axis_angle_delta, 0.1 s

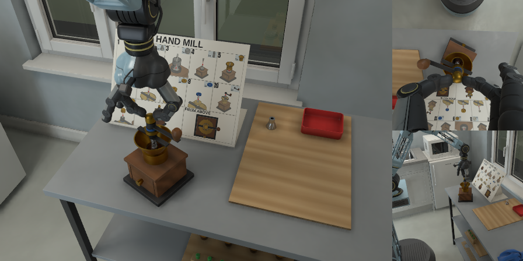R 696 2 225, 0 0 -100, -3 100 0, 18, tips 0 -22 158, 30 99 175, 0 19 160, -30 96 176. Base. Camera 107 -351 769, 70 28 -66, 35 -94 -3

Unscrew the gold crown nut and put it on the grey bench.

position: -0.1 0.0 0.0; rotation: 0.00 0.00 1.00 24.0; gripper: 0.3; thumb: 0.0 0.6 -0.4; index: 0.0 0.0 0.0; middle: 0.0 -1.1 -0.6; ring: 0.0 0.0 0.0
base: 0.0 0.0 0.0
